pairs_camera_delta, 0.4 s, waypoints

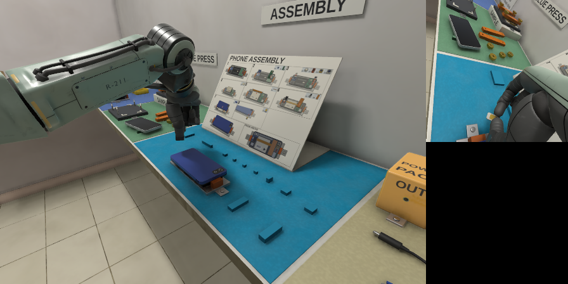R -84 -12 602, 4 90 43, 3 -43 90, 0, tips 23 44 129, 25 67 131, 8 54 76, -13 52 67. Camera 301, -4 -90 -43

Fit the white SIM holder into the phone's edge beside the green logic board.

position x=+4 y=+17 z=-35 rotation rx=+0.8 ry=+25.0 rz=+11.4 thumb thumb_x=+1 thumb_y=+6 thumb_z=-3 index index_x=+1 index_y=-5 index_z=-2 middle middle_x=+0 middle_y=-1 middle_z=+1 ring ring_x=+0 ring_y=+0 ring_z=+0
